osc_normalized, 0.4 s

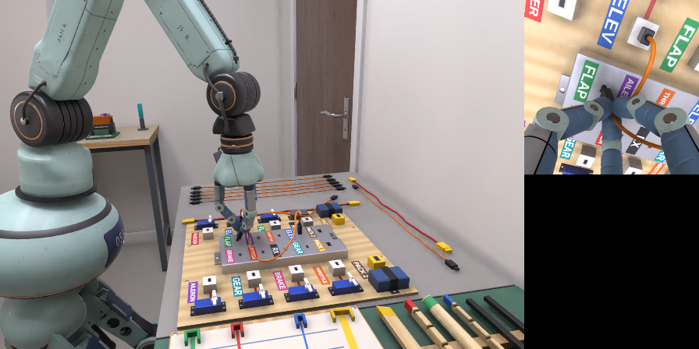R 355 -214 63, 0 0 -100, 99 -16 0, 1, tips 0 -7 147, 7 5 147, -8 5 147. Base. Camera 302 -831 367, 15 94 -31, 98 -17 -4

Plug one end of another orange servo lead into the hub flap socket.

[-0.056, 0.017, 0.008, -0.001, -0.002, -0.036, 0.99, 0.000, -0.011, -0.002, 0.000, 0.000, 0.000, 0.000, 0.000, 0.000, 0.000, 0.000, 0.000]
